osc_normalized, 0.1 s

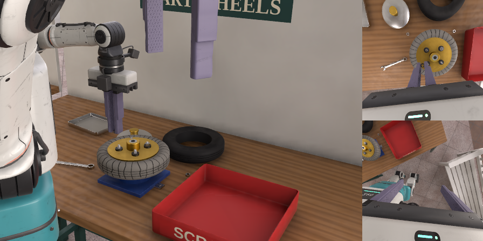R 280 -277 492, 0 0 -100, 0 -100 0, 128. L 359 267 155, 0 0 -100, 57 -82 1, 12. Base. Camera 53 -747 620, 41 82 -39, 90 -44 1

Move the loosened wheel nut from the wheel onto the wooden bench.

[0.000, 0.000, 0.000, 0.000, 0.000, 0.000, -1.00, 0.006, 0.122, -0.016, 0.002, 0.011, -0.301, 1.00, 0.000, 0.000, 0.000]
